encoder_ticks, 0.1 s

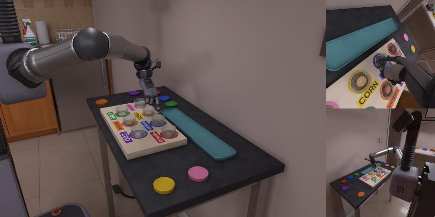R joints 130 56 42 106 95 84 -45, 464 -261 943, 2 34 -94, -7 -94 -34, 0, tips 28 66 80, 25 93 102, 4 33 54, -8 32 49. Torso joints 758. Base. Camera -11 -1090 1336, 50 77 -40, 83 -55 -2
3527,2683,2521,3255,3128,3003,1539,0,28,66,80,25,93,102,4,33,54,-8,32,49,758,0,0,2048

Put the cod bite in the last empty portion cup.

3516,2682,2517,3256,3120,2990,1544,0,28,66,80,25,93,102,4,33,54,-8,31,50,758,0,0,2048
